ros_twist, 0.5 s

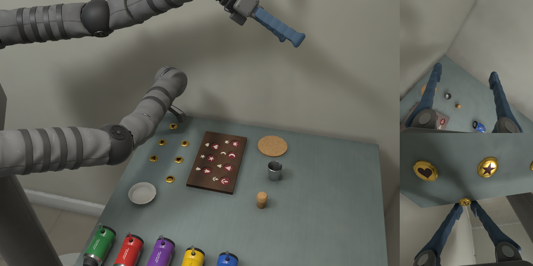R 460 166 806, -43 26 -87, -52 -86 0, 20. L 840 -87 1219, 72 -43 -54, -20 -88 43, 124. Camera 397 -875 1724, 18 71 -68, 96 -28 -3

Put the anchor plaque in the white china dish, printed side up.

right_twist: {linear: {x: -0.010, y: -0.102, z: 0.070}, angular: {x: 0.01, y: 0.03, z: 0.00}}
right_gripper: {position: 0.018}
left_twist: {linear: {x: 0.000, y: 0.000, z: 0.000}, angular: {x: 0.00, y: 0.00, z: 0.00}}
left_gripper: {position: 0.124}
